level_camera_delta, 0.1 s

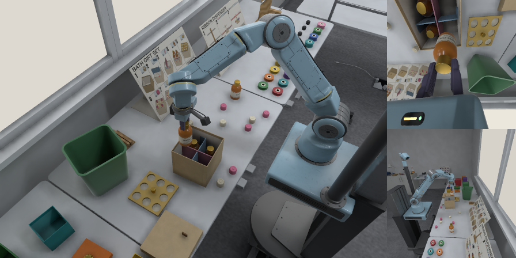R -32 798 695, 0 100 0, -38 0 -93, 27. Base. Camera 1093, 0 76 65, 100 -1 0

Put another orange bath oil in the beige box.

R499520495500500500473 B500500500
